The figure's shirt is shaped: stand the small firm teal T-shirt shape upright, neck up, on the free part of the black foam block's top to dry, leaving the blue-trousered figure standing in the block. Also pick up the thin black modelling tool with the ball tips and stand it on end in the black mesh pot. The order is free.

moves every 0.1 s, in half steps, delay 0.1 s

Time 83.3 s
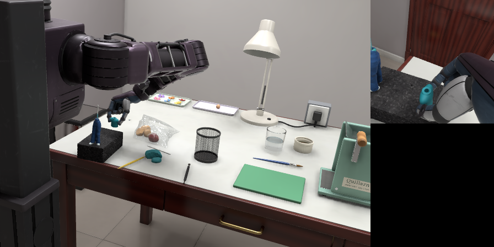C522 R448621559477587457407494537015t513519605i512556606m505537556r492535550l482534545e505555519

R469500502485506499500t499508498
R485500501
R496498499497502499500
hold
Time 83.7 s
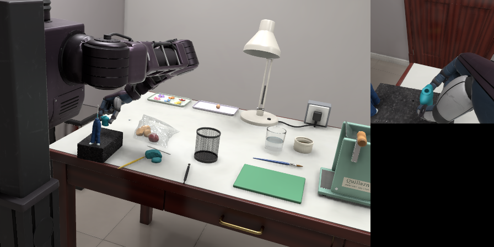C522 R442621560475581447409500542015t512519604i512556606m505537556r492535550l482534545e500556522

R497498499
R497502499
R497518499
R497534499t501508499
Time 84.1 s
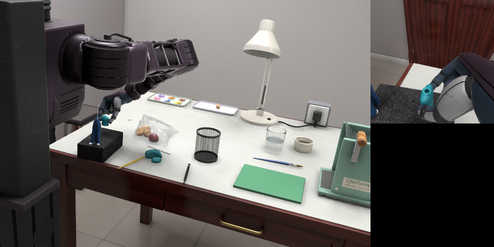C522 R442621560475581447409500543015t511519604i512556606m505537556r492535550l482534545e500556522

R497540499
R497532499
R497524499
R497518499
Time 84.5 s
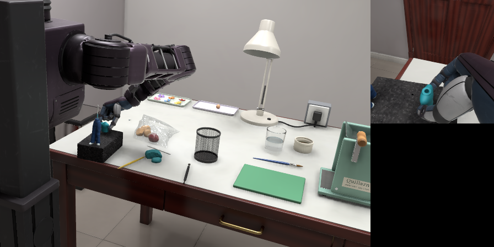C522 R442627560475581447409500542015t511519605i512556606m505537556r492535550l482534545e498560523

hold
hold
hold
hold
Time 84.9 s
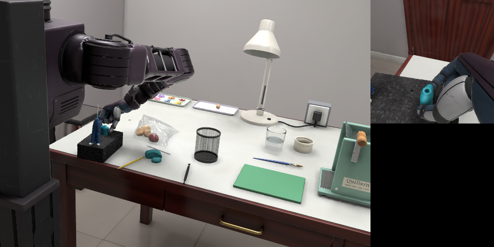C522 R441629560475581447409500542016t512519605i513557606m505537556r492535550l482534545e497562523

hold
Rt501504499i501496499
Rt499500500i500499500
Rt500498500i500502500
Rt500496500i500504500
Rt500494500i500508500m500500502r500500501l500500501
Rt500496500r500499503l500499503
Rt500499500i500503500m500500505r500499504l500499503
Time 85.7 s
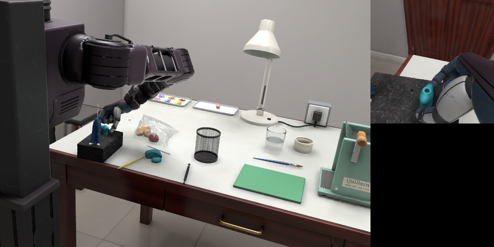C522 R441629560475581447409500542023t512514605i512563606m505537557r492534551l482534546e497562523

Rt501501500r500500504l500499503
R497490499m500500503r500500502
R497472499m500500502r500500501
R502450495
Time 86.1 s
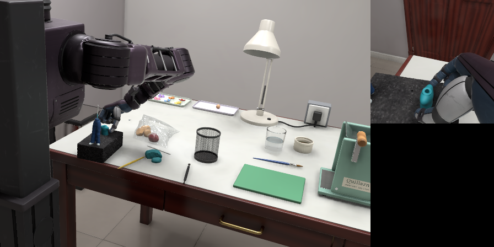C522 R441628560475581447409500542024t513514605i512564606m505536561r492534555l482533549e497562523

R511432488r500500501
R519432483500498500500l500500501
R522444479
R519464483
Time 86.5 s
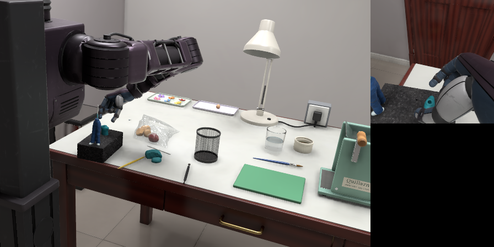C522 R444617558475581447409500542024t513514605i512564606m505536562r492534556l482533550e502554521

R511482488
hold
hold
hold
hold
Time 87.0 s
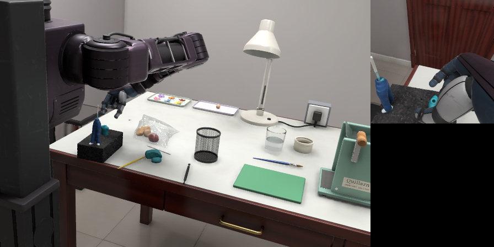C522 R446614556475581447409500542024t513514605i512564606m505536562r492534556l482533550e506550519

hold
Rt500498500i500503500
Rt500490501i500512501
Rt500482500i500519499
Rt500479498i500519497
Rt500485498i500513498
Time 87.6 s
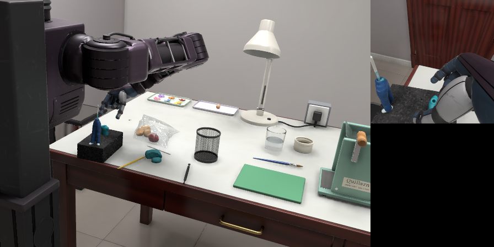C522 R446614556475581447409500542039t513505606i512576606m505536562r492534556l482533550e506550519

hold
hold
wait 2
R516502492504498499500t500507500i500493500
R537506485508496497500t500512497i500484493
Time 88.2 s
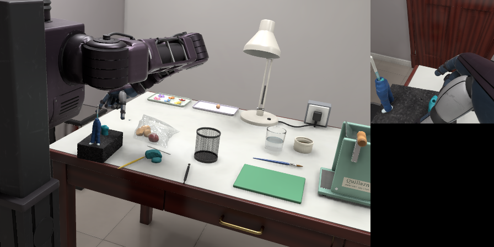C522 R446614556475581447409500542060t513490603i512589603m505536562r492534556l482533550e506550519

R563512474512492498500t500514491i500483488
R582516467516490497500t500513487i501488489
R595520462520488495500t500511490i501490494
R602520459521488493500t501510495i501490499
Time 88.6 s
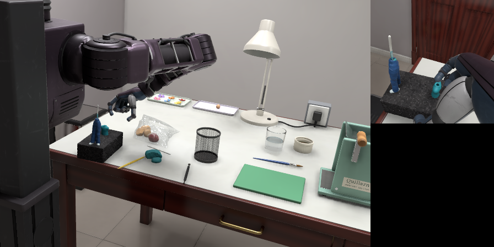C522 R456616552479585451407498538034t513506596i513569593m505536562r492534556l482533550e512550513

R605520456523488492500t501510498i500495499
R604520457523488494500t501504499i501495500
R604522457523486494500i500496500
R604522457523488494500
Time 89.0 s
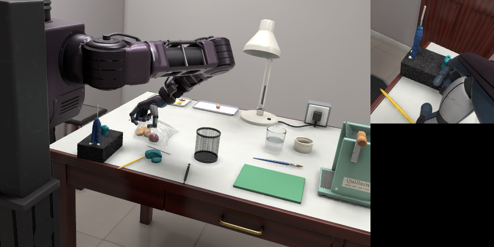C522 R476620545485592463405497531018t514518590i514560591m505536562r492534556l482533550e523549502

R605524456525488491500t500502500i500498500
R604524457525488491500t500504500
R604526457526488491500
R602528458527488493500i501496499m500500499r500500499l501500499e526510436
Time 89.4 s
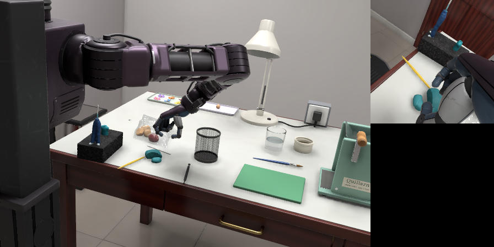C522 R497625537492597477403497523015t514519590i514557592m505536562r492534556l482533550e531551488

R594532460527490493500t500502500i500500499m500501500r499500500l501500500e520510444
R585536464525492491500t500502499i500498499m500500499r500500499
R558536473518494491500t500501500i499502500m500500501r500500501
R534534484513494493500i500501501r500500501
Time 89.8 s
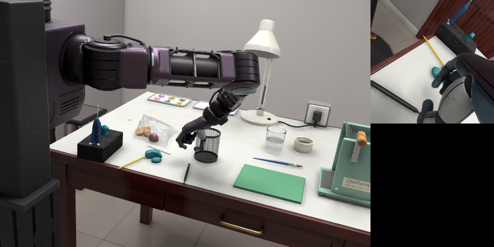C522 R515631530497600494401498516011t514522590i515555591m505537562r492534555l482533550e535553477

R514522493508496497500t500499501r500500501
Rr500500499
R500500500r500500499
hold
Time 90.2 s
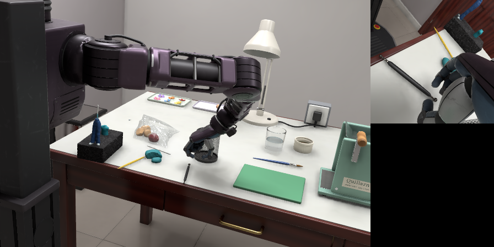C522 R520636528499600500401499513012t514522591i515556592m505537563r492534556l482533550e536555475

hold
R480502503
R464510506
R458528508
R469544507
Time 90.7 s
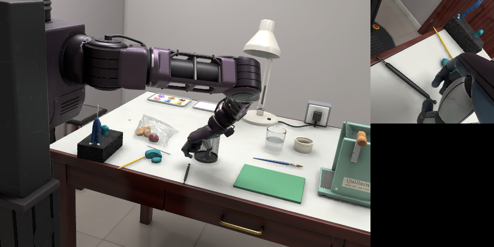C522 R518637529500600500401500513012t514522591i515556592m505537563r492534555l482533550e536555475

R482546504
R490540501
R496532499
R497528499501498497500
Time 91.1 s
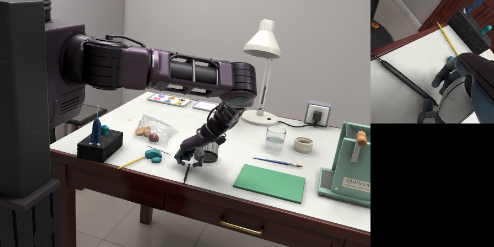C522 R514644530499600500401499513012t514522591i515556592m505537563r492534555l482533550e534560479

R497518499
hold
R499506498500500500500
Rt500505500i500496501
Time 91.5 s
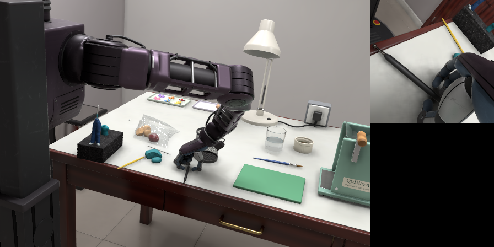C522 R513648530500600501401500512012t514522590i515556591m505537563r492534555l482533550e533562480

hold
R499504498i500496501
Ri500496501
Ri500496501
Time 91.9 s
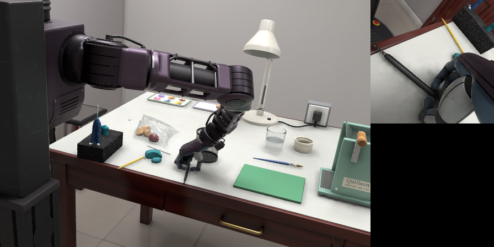C522 R513648530500600501401500512006t514526590i515552591m505537563r492534555l482533550e533562480

Rt500502500i500496501
Rt500497500i500496501
Ri500496501
Ri500496501
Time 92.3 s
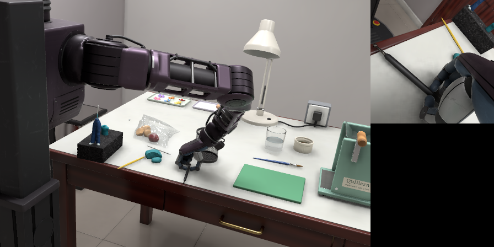C522 R513648530500600501401500512002t514527590i516547591m505537563r492534555l482533550e533562480

Ri500496501
Rt500502500i500499500m500500499
Rt501505499i501498499m500500497r500500498l500500498
hold
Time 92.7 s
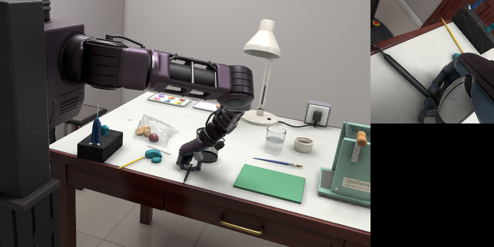C522 R513648530500600501401500512003t514524590i516543591m505536562r492534555l482533550e533562480

Rt501504499m500500497r500500497l501500498
Ri500497499m500500497l501500498
Rr500500498
Rt501504499m500500497r500500498l500500498
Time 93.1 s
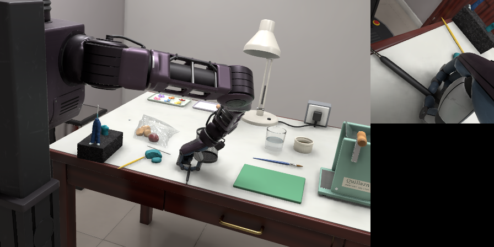C522 R513648530500600501401500512001t514527590i517544590m505537558r492533552l483533548e533562480

hold
R499498498m500500498r500500498l500500498
R499488498
R499478498
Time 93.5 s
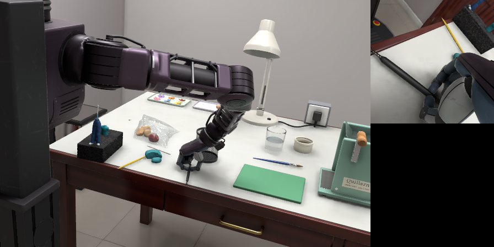C522 R513648530500600500401500512000t514527590i516544591m505537555r492533550l482533545e533562480

R497470499i501496498m500501499r500501499l500501499
R498460501504500501500
R500448500511498502500
R504432505520494503500
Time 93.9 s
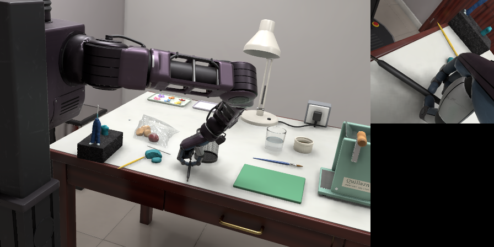C522 R514642530500600502401500512001t515527590i517543591m505538554r492534549l482534544e535559478

R508418510529492505500r499501499l500501500
R510408518536492506500
R512408523541492507500
R514410529542492506500
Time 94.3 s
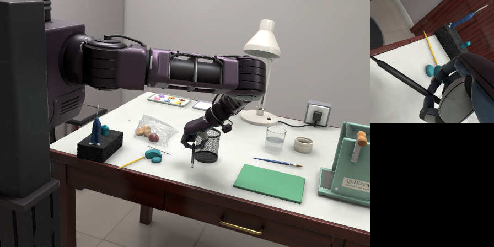C522 R515627533496598521400495507001t515527590i517543591m505538554r491535548l482535544e537554469

R515416531542492504500
R516418534541494502500
R517418536541494502500
R517422536541494502500
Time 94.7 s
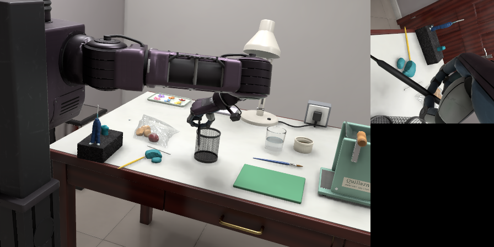C522 R518611540493588546400491500001t515527590i517543591m505538554r491535548l482535544e538551461

R518426538542494500500
R518430540542496500500e502492493
R517432543544496497500
R519438546542496498500
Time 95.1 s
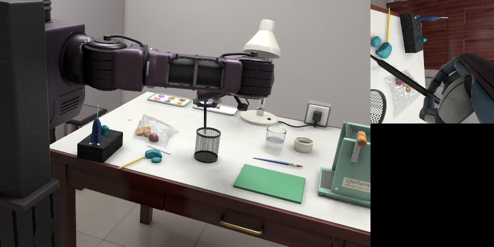C522 R522596548490573568401492495001t515527590i517543591m505538554r491535548l482535544e538550459

R519442553544496497500
R521466552541496496500
R519500546538496495500
R511528532532498495500
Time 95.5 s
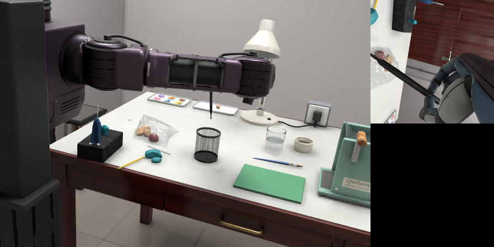C522 R526587558489552584401496490001t515527590i517543591m505538554r491535548l482535544e538551462

R506538517526498495500
R499528504518500496500
R497514499
hold
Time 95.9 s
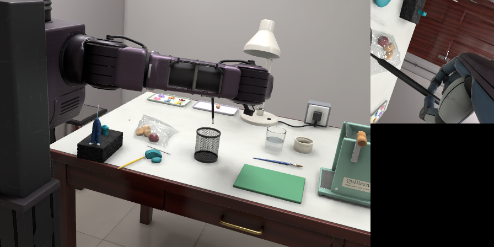C522 R528592561489539591401500488001t515527590i517543591m505538554r491535548l482535544e538556464

R497500499
hold
R498502501
R498516501503498501500
R498536501
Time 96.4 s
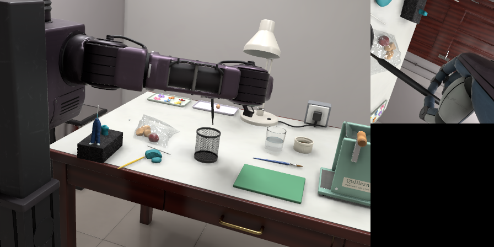C522 R528593561490539592401500489001t515527590i517543591m505538554r491535548l482535544e538556464

R498558501504500501500
R501574502506502500500
R498584501509500501500
R500586500509500501500
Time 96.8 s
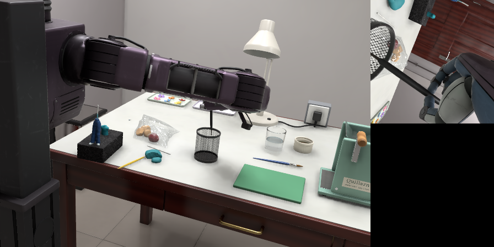C522 R528604562489536593401500488001t515527590i517543591m505538554r491535548l482535544e537561466

R498576501506500500500
R498566501
R498548501502500499500e488524521
R497536499
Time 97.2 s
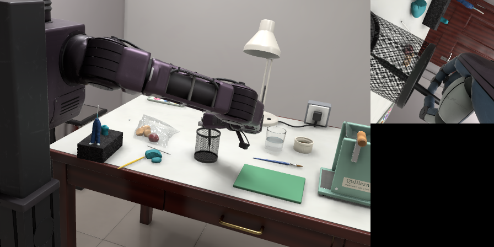C522 R528618562488532594401500488001t515527590i517543591m505538554r491535548l482535544e534570470

hold
R497508499
hold
hold
hold
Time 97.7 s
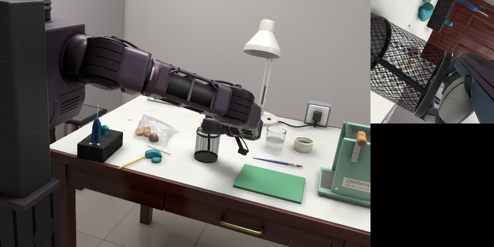C522 R528622562488532594401500488001t515527590i517543591m505538554r491535548l482535544e533572473

Rt501502499i500498499
Rt501500500i500499500
Rt500498500i500502500
Rt500496500i500504500
Rt499493501i499511500m500499502r500500502l500500501
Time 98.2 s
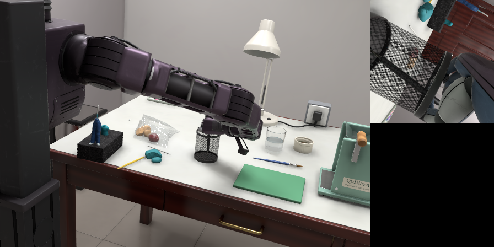C522 R528622562488532594401500488002t515526590i517544591m505538554r491535548l482535544e533572473

Rt499495500m500499504r500498503l500500502
Rt499498500i498506500m500499506r500499505l500498504
Rt500503499i499502500m500500505
R497490499t500501500i499499500m500500504r500500504l501499504
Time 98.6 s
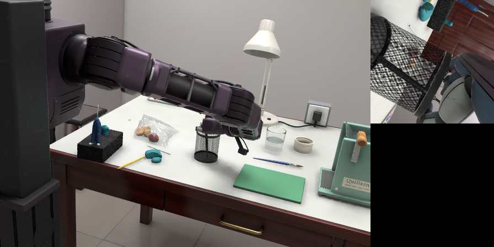C522 R528622562488532594401500488013t514520591i516554591m505536558r491533551l482534546e533572473

R497476499t500503499i500497499m500500501r500500501l501500501
R501456496497500499500t500500501i500499500
R502440489489500498500t500493505i499508505r500501500l500500501
R507428472480500497500t499484507i498520508m500500501r500500501l500500501
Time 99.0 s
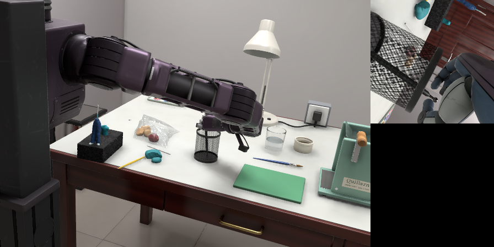C522 R528618562489532594401500488009t514523590i515553591m505536561r491534554l482533549e534570471

R513420453473500497500t499485506i498519506
R517424441469500496500t499487504i499514503
R519432440469500496500
R515446448473500497500
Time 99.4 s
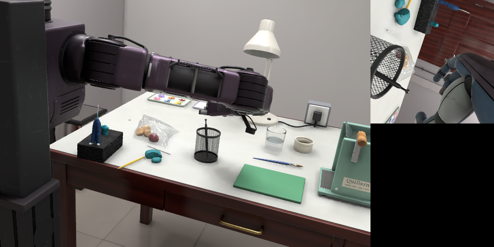C522 R531605554490546588401500488036t513506598i513574599m505536562r491534555l482533550e538558462

R513460459480500498500t500499500
R508474474487498500500
R502488489494498500500
hold
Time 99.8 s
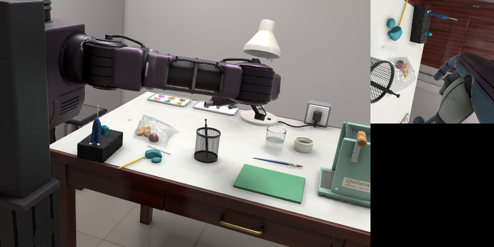C522 R534597546491558581401500488041t513502599i513576600m505536562r491534555l482533550e538553456

hold
hold
R497498499
hold
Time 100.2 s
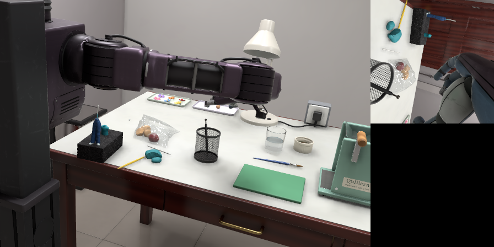C522 R534597545490559580401500488041t513502599i513576600m505536562r491534555l482533550e538552456

hold
hold
hold
hold
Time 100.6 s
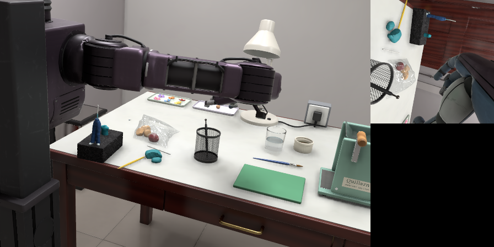C522 R534597545490559580401500488041t513502599i513576600m505536562r491534555l482533550e538552455

done
